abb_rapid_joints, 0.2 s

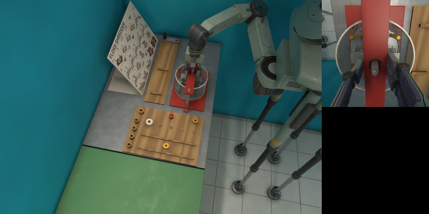R joints 78 106 -69 127 -65 96 -37, 569 -64 947, 1 0 -100, 100 1 1, 42. Torso joints 609. Base. Camera 534 832 2009, 11 -52 -84, -98 -21 0
MoveAbsJ [78.2,105.6,-69.0,126.9,-65.1,96.4,-37.3], vmax, fine, tool0;
g_MoveTo 41.7;
Set_torso [609.5];
Set_base [0.0,0.0,0.0];

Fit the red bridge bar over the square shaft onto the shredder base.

MoveAbsJ [78.4,105.4,-69.2,127.2,-65.3,96.2,-37.2], vmax, fine, tool0;
g_MoveTo 33.5;
Set_base [0.1,-0.1,0.0];
